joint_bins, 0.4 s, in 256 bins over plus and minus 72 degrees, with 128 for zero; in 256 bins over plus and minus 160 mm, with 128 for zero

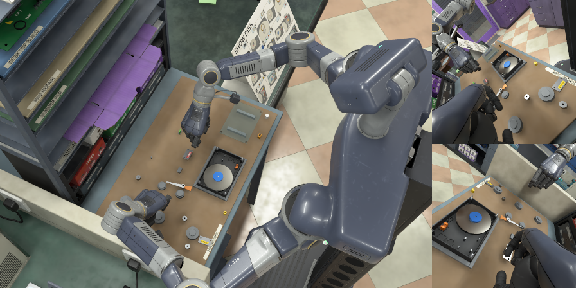R joints 35 61 -85 75 90 -68 -55, 479 -66 945, -6 -5 -100, 1 100 -5, 15, tips 17 25 107, 17 66 108, 6 44 74, -10 40 66, -21 39 59. L joints 56 78 -99 72 119 -76 -91, 469 247 984, 0 0 -100, 18 98 0, 21, tips 17 -21 107, 17 -72 108, 6 -44 74, -10 -41 66, -22 -39 59. Torso joints 692. Base. Camera 129 654 2359, 18 -45 -88, -91 -42 3

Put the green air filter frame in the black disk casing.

120 130 134 109 134 129 112 29 128 128 128 128 126 127 128 128 127 128 128 127 129 128 127 128 128 128 128 128 128 128 57 128 128 128 128 128 128 128 128 128 128 128 128 128 128 128 129 128 128 128
